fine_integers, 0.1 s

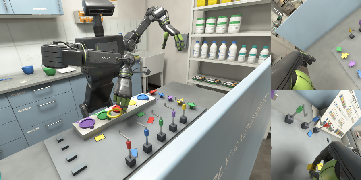R 486 -186 92, -14 -22 -97, 81 -59 1, 3, tips 15 33 124, 16 57 125, 6 45 63, -10 43 56, -22 42 51. L 414 258 299, 0 0 -100, -100 0 0, 96, tips 15 12 123, 21 -106 124, 4 -106 125, -13 -107 122, -28 -104 102. Base. Camera 961 -511 423, -70 59 -39, 66 75 -6
48556,-18616,9192,26693,13505,-3420,274,1492,3348,12394,1599,5735,12518,619,4509,6295,-989,4321,5576,-2172,4166,5108,41437,25825,29932,22216,-22181,-12,9600,1503,1197,12309,2112,-10565,12424,402,-10618,12530,-1257,-10691,12154,-2816,-10436,10223,0,0,0

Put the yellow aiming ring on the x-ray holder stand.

46896,-14936,9162,28620,9708,-3874,0,1623,4609,12006,1797,4531,12094,612,4461,6279,-1000,4347,5552,-2108,4079,5182,41436,25846,29978,22219,-22190,13,9600,1502,1196,12309,2112,-10564,12425,402,-10617,12531,-1257,-10692,12154,-2816,-10435,10223,-3,4,1
